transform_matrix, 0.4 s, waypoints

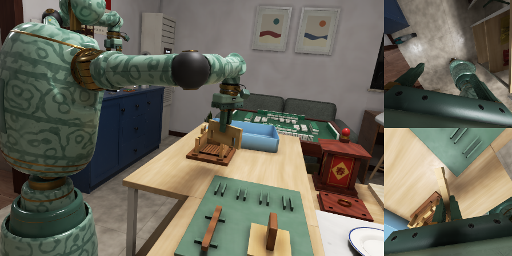R 473 -426 165, 0 0 -100, -100 -2 0, 11. L 409 347 331, 0 0 -100, 0 -100 0, 110. Base. Camera -219 -1045 392, 64 73 -25, 76 -64 9
right matrix: 0.015 -1.000 -0.001 0.473 -1.000 -0.015 -0.003 -0.426 0.003 0.001 -1.000 0.165; gripper: 0.011
left matrix: 1.000 0.001 0.002 0.409 0.001 -1.000 0.001 0.347 0.002 -0.001 -1.000 0.331; gripper: 0.110
base: 0.000 0.000 0.000

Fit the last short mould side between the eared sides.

right matrix: 0.474 -0.881 0.000 0.513 -0.881 -0.474 0.004 -0.341 -0.003 -0.002 -1.000 0.173; gripper: 0.000
left matrix: 1.000 0.001 0.001 0.410 0.001 -1.000 0.001 0.347 0.001 -0.001 -1.000 0.330
